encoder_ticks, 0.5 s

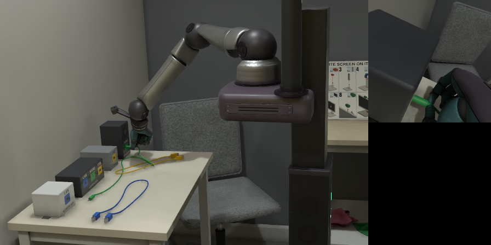R joints 43 86 39 77 58 -53 -30, 621 -252 28, 29 3 -96, 10 -99 0, 0, tips 17 38 105, 19 53 108, 7 45 63, -10 43 56, -22 42 51. Torso joints 844. Base. Camera -227 1430 615, 34 -91 -25, -94 -34 -5
2534,3031,2493,2918,2704,1441,1707,0,17,38,105,19,53,108,7,45,63,-10,43,56,-22,42,51,844,0,0,2048

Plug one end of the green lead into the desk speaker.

2513,3038,2500,2886,2726,1440,1684,0,22,63,87,25,28,86,7,45,63,-10,43,55,-21,41,51,844,0,0,2047
